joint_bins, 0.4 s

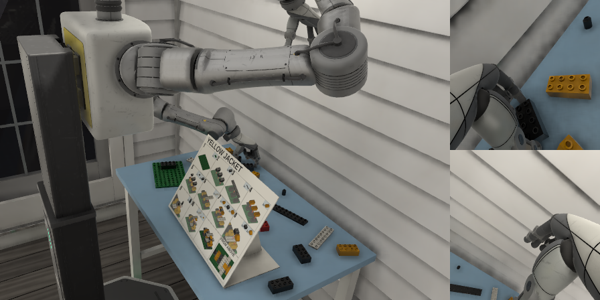R joints 79 72 -34 117 -99 101 -122, 517 -222 1327, 0 0 -100, 100 0 0, 104, tips 9 -10 133, 25 112 135, 7 113 135, -11 113 131. L joints 27 30 -54 89 19 -50 36, 630 129 764, 0 0 -100, -91 42 0, 42, tips 12 -10 134, 17 -91 135, 7 -47 80, -11 -44 71. Torso joints 823. Base. Camera -239 -1029 1572, 49 74 -46, 85 -52 6

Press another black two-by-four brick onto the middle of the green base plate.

128 128 128 128 128 128 128 255 128 128 128 128 128 128 128 128 128 128 128 128 128 129 128 132 129 125 129 56 130 101 123 130 155 122 128 128 125 128 128 126 128 128 128 128
